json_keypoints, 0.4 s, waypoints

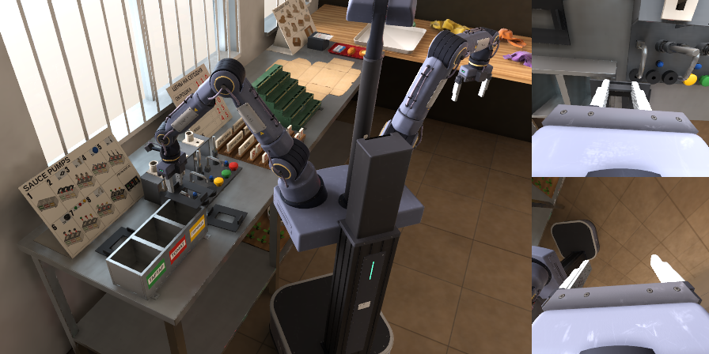R 182 -566 377, 0 0 -100, 0 -100 0, 110. L 245 567 163, 1 0 -100, 69 -72 1, 39. Base. Camera -1102 655 1232, 75 -24 -62, -30 -95 0
{"right": {"points": [182.2, -566.7, 496.9, 182.0, -501.5, 377.0, 182.0, -631.5, 376.8]}, "left": {"points": [243.7, 566.6, 282.9, 265.1, 545.2, 163.1, 224.4, 587.8, 162.7]}, "base": [0.0, 0.0, 0.000]}

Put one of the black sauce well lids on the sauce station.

{"right": {"points": [181.8, -566.4, 497.0, 181.6, -501.3, 377.1, 181.7, -631.3, 377.0]}, "left": {"points": [194.5, 615.9, 275.8, 212.4, 599.8, 155.8, 178.6, 633.9, 155.8]}}
